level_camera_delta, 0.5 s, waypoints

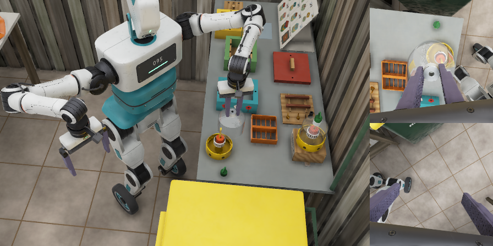R -329 1159 777, 0 100 0, -73 0 -68, 128. L 185 1251 1066, 1 100 0, -99 1 -14, 31. Base. Camera 1549, 0 78 63, 100 1 0

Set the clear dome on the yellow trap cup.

R500500500 L467573526501500501492 B500500500
